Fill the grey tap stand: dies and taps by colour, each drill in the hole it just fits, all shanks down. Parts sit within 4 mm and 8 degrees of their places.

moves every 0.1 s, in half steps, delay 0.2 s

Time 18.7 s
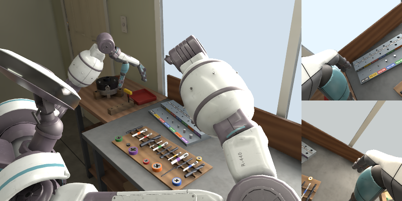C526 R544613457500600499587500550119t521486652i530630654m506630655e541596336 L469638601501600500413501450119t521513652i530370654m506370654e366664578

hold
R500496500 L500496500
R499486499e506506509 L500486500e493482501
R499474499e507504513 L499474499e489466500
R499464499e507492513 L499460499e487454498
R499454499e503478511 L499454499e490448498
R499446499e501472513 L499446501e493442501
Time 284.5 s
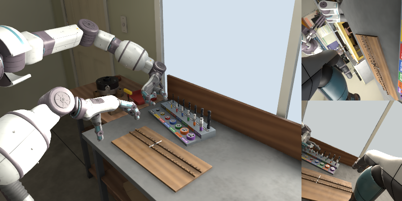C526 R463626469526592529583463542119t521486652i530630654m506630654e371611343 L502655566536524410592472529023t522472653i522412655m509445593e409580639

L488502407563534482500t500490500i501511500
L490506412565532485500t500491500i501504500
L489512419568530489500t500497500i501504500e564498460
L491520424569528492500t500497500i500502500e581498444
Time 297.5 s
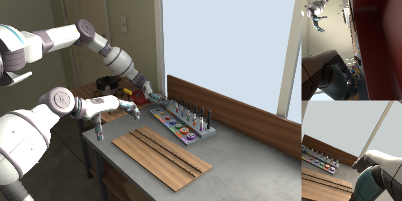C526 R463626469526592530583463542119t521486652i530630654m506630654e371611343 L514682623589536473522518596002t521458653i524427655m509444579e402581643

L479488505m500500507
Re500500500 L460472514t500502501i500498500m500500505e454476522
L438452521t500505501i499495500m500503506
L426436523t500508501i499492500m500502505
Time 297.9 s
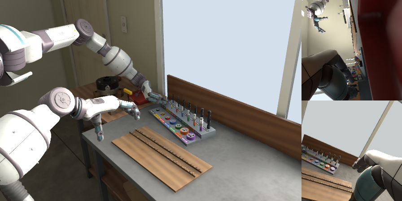C526 R463627469526592530583463542119t521486652i530630654m506630654e371611343 L511679624589536473522518596004t521459653i524425655m509445585e397579645

L421424523t500510500i498490500m500500506
L421420523t500512500i498489500
L429420521t500512500i498488500
L439424519t500512500i499488500
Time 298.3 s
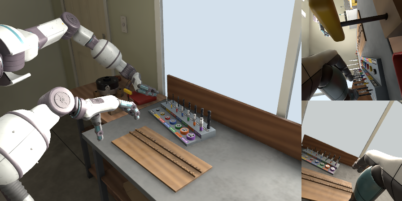C526 R463626469526592530583463542119t521486652i530630654m506630654e371611343 L495665629590536474521517596018t521469654i522415655m509446592e376569651

L455440514t500509500i499491500
L468458511
L484478505e475492501
L494492504
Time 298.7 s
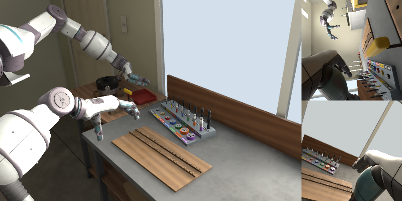C526 R463626469527592530583463542119t521486652i530630654m506630654e371611343 L485652632589536473522517596036t521481654i521403655m509446593e363561652

hold
hold
hold
hold
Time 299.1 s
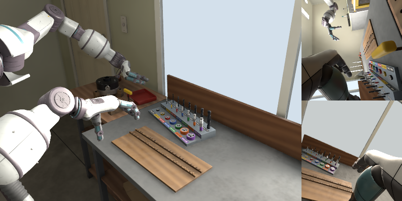C526 R463626469526592530583463542119t521486652i530630654m506630654e371611343 L484651632589536473522518596037t521482654i521402655m509446593e361561652

hold
hold
hold
hold
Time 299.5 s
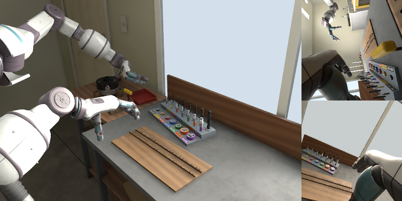C526 R463626469526592530583463542119t521486652i530630654m506630654e371611343 L484651632589536473522518596037t521482654i521402655m509446593e361561652

hold
hold
hold
hold
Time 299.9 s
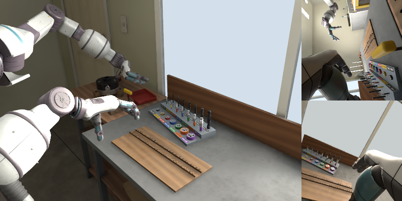C526 R463626469526592530583463542119t521486652i530630654m506630654e371611343 L484651632589536473522518596037t521482654i521402655m509446593e361561652

done
